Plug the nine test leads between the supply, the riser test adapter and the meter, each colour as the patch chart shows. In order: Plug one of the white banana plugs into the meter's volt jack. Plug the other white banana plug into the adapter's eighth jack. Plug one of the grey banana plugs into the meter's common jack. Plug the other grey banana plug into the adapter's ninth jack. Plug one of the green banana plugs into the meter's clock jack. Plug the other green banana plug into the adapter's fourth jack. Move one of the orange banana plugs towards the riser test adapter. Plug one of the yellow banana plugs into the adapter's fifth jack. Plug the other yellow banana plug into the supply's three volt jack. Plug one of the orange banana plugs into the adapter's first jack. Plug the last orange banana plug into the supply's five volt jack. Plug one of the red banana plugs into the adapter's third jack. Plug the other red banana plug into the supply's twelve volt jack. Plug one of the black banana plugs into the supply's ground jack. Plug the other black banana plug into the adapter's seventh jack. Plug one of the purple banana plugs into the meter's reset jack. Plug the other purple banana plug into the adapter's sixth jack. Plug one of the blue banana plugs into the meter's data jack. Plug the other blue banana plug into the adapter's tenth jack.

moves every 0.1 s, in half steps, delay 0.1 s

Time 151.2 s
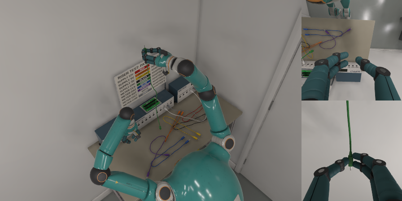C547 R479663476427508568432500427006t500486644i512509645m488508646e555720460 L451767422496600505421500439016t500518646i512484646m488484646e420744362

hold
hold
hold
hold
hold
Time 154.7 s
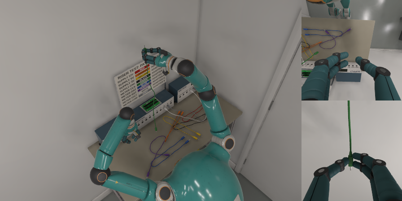C547 R479663476427508568432500427006t500486644i512509645m488508646e555720460 L451767422496600505421500439016t500518646i512484646m488484646e420744362

hold
hold
hold
hold
hold
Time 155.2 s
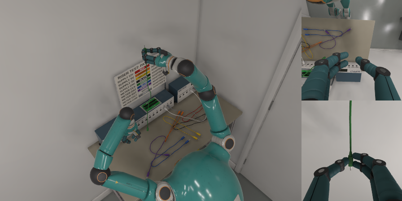C547 R479663476427508568432500427006t500486644i512509645m488508646e555720460 L451767422496600505421500439016t500518646i512484646m488484646e420744362

hold
hold
hold
hold
R521502506
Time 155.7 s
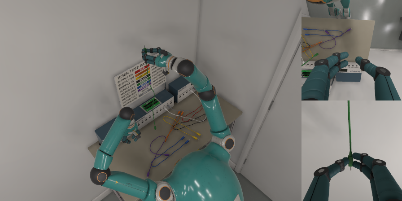C547 R479663476427508568432500427006t500486644i512509645m488508646e555720460 L451767422496600505421500439016t500518646i512484646m488484646e420744362

R542504511498500499500
R551508516
R551510516497498498500
R549514515
R548520514498500496500
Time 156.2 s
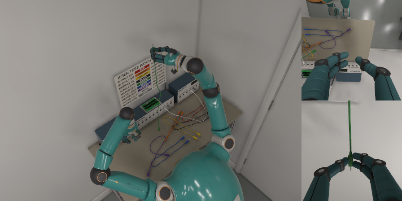C547 R492665480427510567432500426006t500486644i512509645m488508646e563722468 L451767422496600505421500439016t500518646i512484646m488484646e420744362

R549524515495500494500
R551526516494500495500
R549532515495500494500
R548536514493500492500
R546540515492500491500
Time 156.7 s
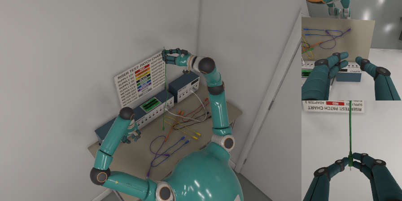C547 R506674484428517567432500427006t500486644i512509645m488508646e571727476 L451767422496600505421500439016t500518646i512484646m488484646e420744362

R549544515492500491500
R549548515492500491500
R545552514490500490500
R527568511488500489500e532526527
R508584506488500486500e541528526
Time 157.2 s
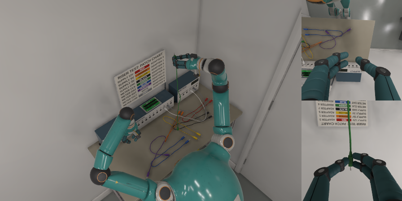C547 R517689487430529565432499427006t500486644i512509645m488508646e581734484 L451767422496600505421500439016t500518646i512484646m488484646e420744362

R506600512485502484500e555530524
R513610522482504481500e556536525
R525610539479504479500e560540520
R534604554477504475500e561540516
R542594564474506475500e552540514
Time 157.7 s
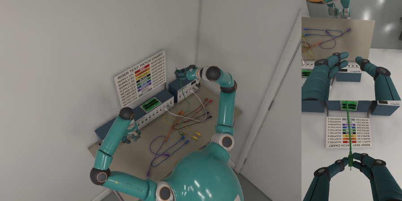C547 R523718495439552560429500429006t500486644i512509645m488508646e597744490 L451767422496600505421500439016t500518646i512484646m488484646e420744362

R544588568474508475500e555536507
R544590571475508476500t500524488i500482491m500478488e552536504
R545588570475508476500e544536505
R544590571475510476500
R544590571474510478500
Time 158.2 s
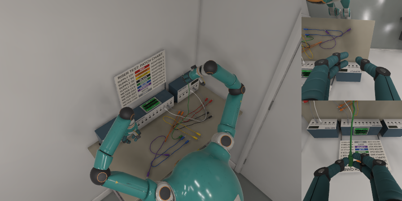C547 R536744514458577549424500435006t500486644i512509645m488508646e610754492 L451767422496600505421500439016t500518646i512484646m488484646e420744362

R540594570476508479500
R533598565477506480500
R525606559478504483500
R518610552479502484500
R512612547481502485500
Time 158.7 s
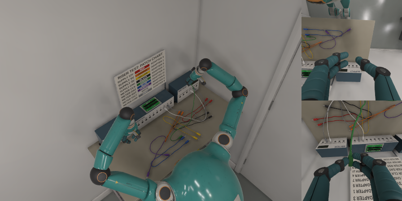C547 R544772531475592531421500439006t500486644i512509645m488508646e616764494 L451767422496600505421500439016t500518646i512484646m488484646e420744362

R508614546482500487500e506522505
R506616545485500486500e504520505
R506616545485500486500
R506616545484500488500
R506616545484500488500
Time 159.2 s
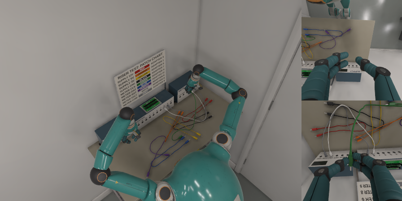C547 R547805543487598516421500439006t500486644i512509645m488508646e615770496 L451767422496600505421500439016t500518646i512484646m488484646e420744362

R502616547484500488500
R499616547484500488500
R489606547489500492500
R481596548493500492500
R475576543496500495500
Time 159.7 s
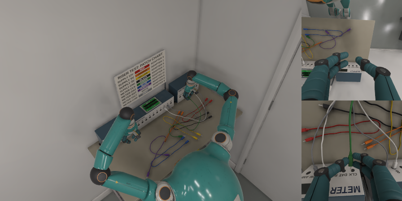C547 R546835555497600503421499439006t500486644i512509645m488508646e603781504 L451767422496600505421500439016t500518646i512484646m488484646e420744362

R473556535
R481536525500500500500
R488522516
R494510508
hold
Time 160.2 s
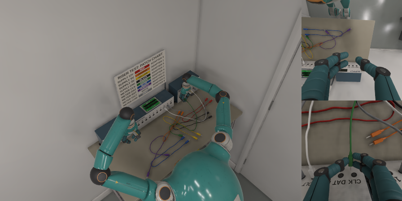C547 R541844561498600502421499439006t500486644i512509645m488508646e595786507 L451767422496600505421500439016t500518646i512484646m488484646e420744362

hold
R498498499
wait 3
R499498502
hold
hold
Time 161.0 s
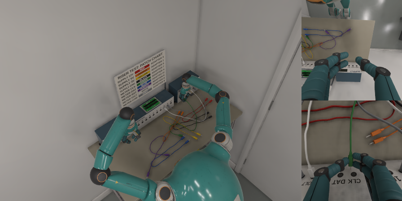C547 R541844562498600502421500439006t500486644i512509645m488508646e594786507 L451767422496600505421500439016t500518646i512484646m488484646e420744362

hold
R493500500498494499500
R488502499498488499500
R490502500500490500500
hold
R496500505
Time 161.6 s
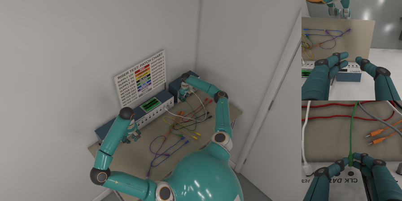C547 R539844562498600501425499434006t500486644i512509645m488508646e592786508 L450767422496600505421500439016t500518646i512484646m488484646e420744362

R493500510
R492500511
R493500510
R492500511
R490498513
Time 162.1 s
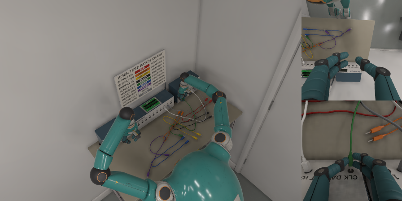C547 R537844564498600501425499434006t500486644i512509645m488508646e588787508 L451767422496600505421500439016t500518646i512484646m488484646e420744362

R490500513
R489500514
R488500516
R487500518502498501500
R484500518502500501500
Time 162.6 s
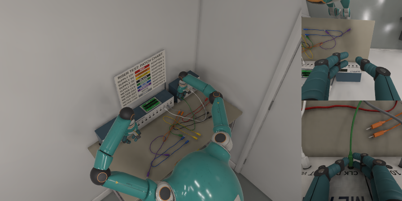C547 R536844566499600501425499434006t500486644i512509645m488508646e584788509 L451767422496600505421500439016t500518646i512484646m488484646e420744362

R484500518500504500500
R485500516503502502500t500525486m500480490
R488500516506498505500
hold
R486500515502502501500
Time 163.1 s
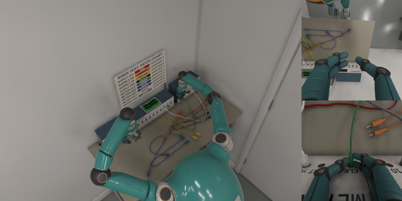C547 R535844567498600501425499434006t500486644i512510645m488508646e582788509 L451767422496600506421500439016t500518646i512484646m488484646e420744362

R491500508e492488501
R496500502e510492500
R497500500e510494500
R498500499e508498499
hold
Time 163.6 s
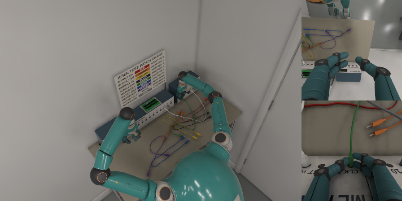C547 R535844567498600501425500434006t500486644i512510645m488509646e584787509 L451767422496600505421500439016t500518646i512484646m488484646e420744362

hold
hold
Rt500513494i500490496m500489495
Rt500501500i500499500m500499500
Rt500499500i500501500m500501500
Rt500498500i500502500m500502500
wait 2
Ri500501500m500501500
hold
R502486497m500502500
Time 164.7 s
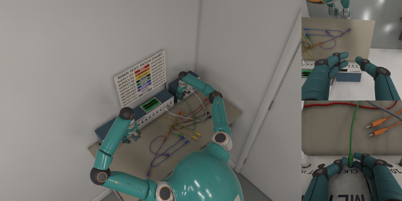C547 R535844567498600502425499434011t500483644i512512646m488510646e584787509 L451767422496600505421500439016t500518646i512484646m488484646e420744362

R507460490t500501499
R515444474500506500500m500501500
R522444451500518500500t500501500i500502500m500504500
R518460436500534500500t500500501i500503500m500504500
R504482435498548499500t500499501
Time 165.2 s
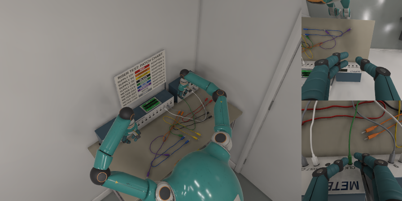C547 R538834561498600502421500439012t500484644i512513646m488513646e592782507 L450767422496600505421500439016t500518646i512484646m488484646e420744362

R493496437497558500500t500499501
R489500439497562500500t500499501i500501501e523486493
R489500442497562500500e518488493
R489500442499562502500e516490492
R488502440500562500500e516492492
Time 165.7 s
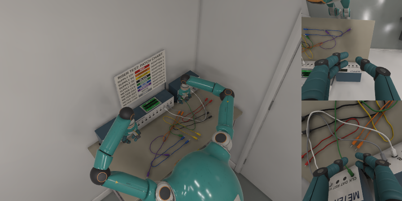C547 R536832542500600503400500493016t500483645i512516647m488516646e602778504 L451767422496600505421500439016t500518646i512484646m488484646e420744362

R489498442500560500500e509490494
R490502440497560500500
R489500442497562500500
R488498440497562500500
R489500439499562502500
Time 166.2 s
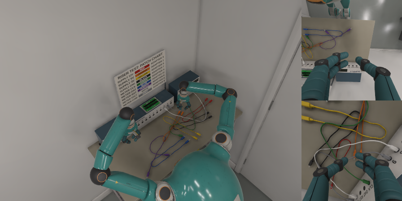C547 R533832526501600503413500549016t500483645i512516647m488516646e604776503 L451767422496600505421500439016t500518646i512484646m488484646e420744362

R490500440500562500500
R489500442498560499500
R488500440497560500500
R488500440499562502500e493490500
R489500442499562502500e491484498
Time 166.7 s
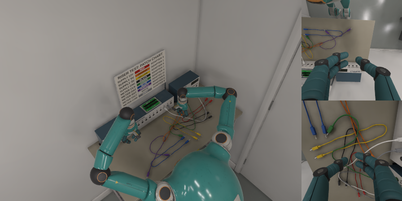C547 R531832511503600502448500586016t500483645i512516647m488516646e603775503 L451767422496600505421500439016t500518646i512484646m488484646e420744362

R489500442497562500500e489492502
R489502439497562500500e486492502
R489508442500562500500e482496504
R490526450500552500500e484502505
R493556462497538500500
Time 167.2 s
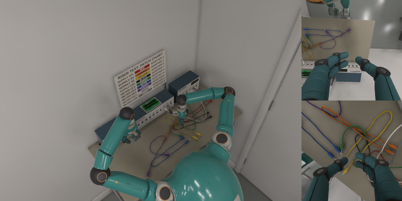C547 R527833493503600500509499600016t500483645i512516647m488516646e599773504 L451767422496600505421500439016t500518646i512484646m488484646e420744362

R496570479499522502500
R498562493500510500500
R501542498
R500518500
hold
